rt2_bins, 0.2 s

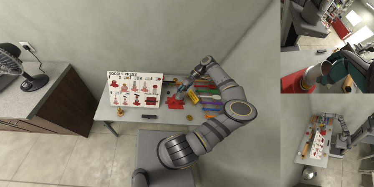R 438 -121 211, -1 1 -100, -46 89 1, 44, tips 13 8 105, 18 65 105, 3 66 105. Base. Head 3 54. Camera 14 162 736, 59 3 -81, 5 -100 0

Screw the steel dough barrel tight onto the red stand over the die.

0 134 125 123 128 128 128 161 128 128 128 128 128 128 128 128 128 128 128 128 128 128
